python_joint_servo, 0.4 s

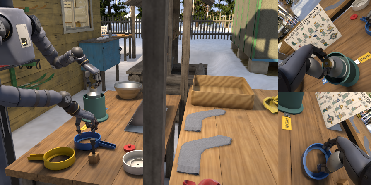R joints 20 51 -58 104 32 -37 20, 441 -193 71, 0 1 -100, 82 57 1, 53, tips 15 12 125, 24 81 125, 7 81 125, -10 40 66, -21 39 60. L joints 13 37 -35 128 22 -79 31, 435 145 215, 0 -1 -100, -95 32 0, 24, tips 15 -26 124, 24 -66 125, 6 -64 125, -10 -41 63, -21 -39 57. Torso joints 811. Base. Camera 669 -1314 614, 3 96 -29, 100 -3 -1
right.servo_j([0.346, 0.896, -1.013, 1.818, 0.566, -0.651, 0.353])
right.gripper.move(0.053)
right.move_thumb(0.015, 0.012, 0.125)
right.move_index(0.024, 0.081, 0.125)
right.move_middle(0.007, 0.081, 0.125)
right.move_ring(-0.010, 0.040, 0.066)
right.move_little(-0.021, 0.039, 0.060)
left.servo_j([0.228, 0.650, -0.605, 2.237, 0.381, -1.385, 0.547])
left.gripper.move(0.024)
left.move_thumb(0.015, -0.026, 0.124)
left.move_index(0.024, -0.066, 0.125)
left.move_middle(0.006, -0.064, 0.125)
left.move_ring(-0.010, -0.041, 0.063)
left.move_little(-0.021, -0.039, 0.057)
torso.move(0.811)
base.move(0.000, 0.000, 0.000)

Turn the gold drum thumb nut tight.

right.servo_j([0.345, 0.896, -1.013, 1.819, 0.566, -0.651, 0.354])
right.gripper.move(0.054)
right.move_thumb(0.015, 0.012, 0.124)
left.servo_j([0.260, 0.724, -0.609, 2.208, 0.559, -1.273, 0.367])
left.gripper.move(0.009)
left.move_thumb(0.017, -0.048, 0.118)
left.move_index(0.022, -0.053, 0.121)
left.move_middle(0.006, -0.053, 0.121)
left.move_ring(-0.010, -0.041, 0.059)
left.move_little(-0.020, -0.041, 0.054)
